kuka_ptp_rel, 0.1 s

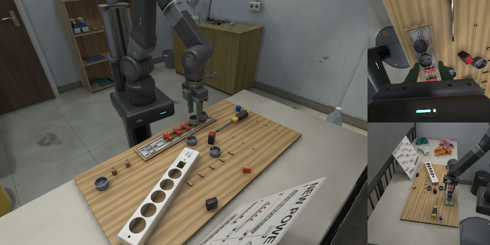R joints -26 26 112 0 42 -65, 404 96 87, 0 0 -100, 100 2 0, 49. Torso joints 424. Base. Camera 1012 -306 556, -71 41 -58, 52 86 -3

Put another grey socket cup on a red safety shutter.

PTP_REL {A1 1.63, A2 1.42, A3 -3.12, A4 -0.04, A5 1.63, A6 7.47}
GRIP(51.8)
